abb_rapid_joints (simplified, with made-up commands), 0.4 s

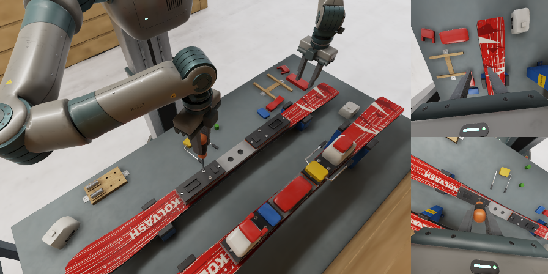R joints 77 39 -79 116 82 -97 58, 531 -165 259, 0 0 -100, -31 95 0, 29. L joints 82 68 -106 115 77 -70 -40, 489 403 144, 0 0 -100, 100 0 0, 50. Torso joints 893. Base. Camera 833 -361 801, -48 33 -81, 62 78 -4
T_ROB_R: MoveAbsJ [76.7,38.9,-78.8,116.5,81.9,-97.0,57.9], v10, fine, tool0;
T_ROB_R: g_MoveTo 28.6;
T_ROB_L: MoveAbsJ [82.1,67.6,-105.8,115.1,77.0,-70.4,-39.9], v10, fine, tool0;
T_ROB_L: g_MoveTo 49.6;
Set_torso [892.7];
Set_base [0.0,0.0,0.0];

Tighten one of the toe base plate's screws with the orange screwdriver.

T_ROB_R: MoveAbsJ [75.8,38.8,-78.3,116.2,81.3,-97.3,68.4], v10, fine, tool0;
T_ROB_R: g_MoveTo 0.0;
T_ROB_L: MoveAbsJ [82.2,67.6,-105.8,115.0,77.1,-70.5,-39.9], v10, fine, tool0;
